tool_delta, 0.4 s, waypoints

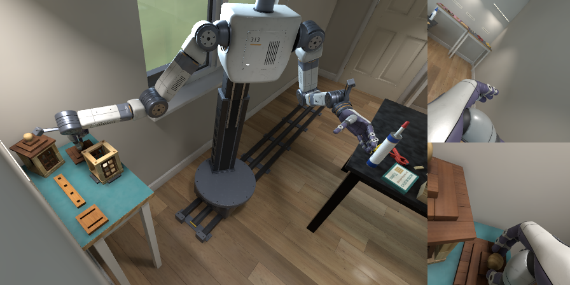R -524 752 713, 0 100 0, -44 0 90, 28, tips 15 24 124, 24 68 125, 6 68 125, -10 42 56, -22 42 51. L 517 496 568, -55 13 -83, -83 1 55, 96, tips 15 12 123, 21 -106 124, 4 -106 125, -13 -107 122, -28 -104 102. Base. Camera 815, 6 70 71, 100 -8 0

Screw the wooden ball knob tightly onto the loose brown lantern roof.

R499500500501500400502t500499500i500501500m500501500r500499508l501498507 L500500499 B500500500
